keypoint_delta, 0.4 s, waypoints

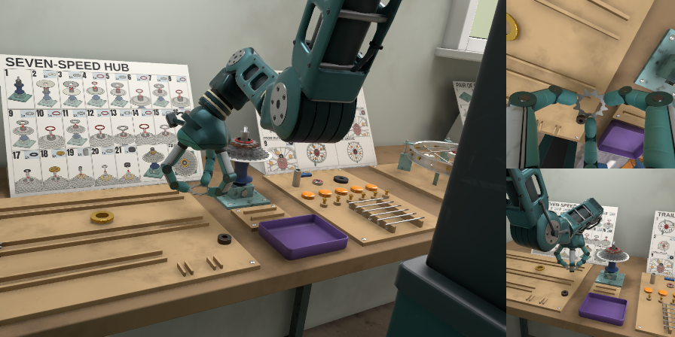R -66 306 746, 0 100 0, 93 0 37, 44, tips 0 -31 137, 26 15 136, -26 15 136. Base. Camera 367, 4 32 95, 99 -11 0

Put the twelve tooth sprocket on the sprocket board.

R490544479516501503486500497t500506497i493494496m508493495
